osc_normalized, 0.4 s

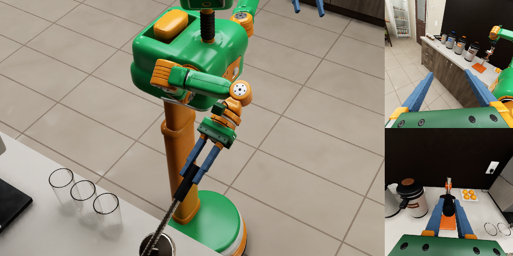R 311 -485 441, -6 -90 -44, -100 7 0, 26. L 267 275 425, 59 -74 -32, -66 -67 34, 80. Camera 731 -1047 1361, -40 55 -73, 84 55 -4

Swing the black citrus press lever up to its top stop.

[-0.024, -0.353, 0.441, -0.182, 0.013, -0.004, 1.00, 0.002, -0.003, 0.000, 0.000, 0.000, 0.000, -1.00]
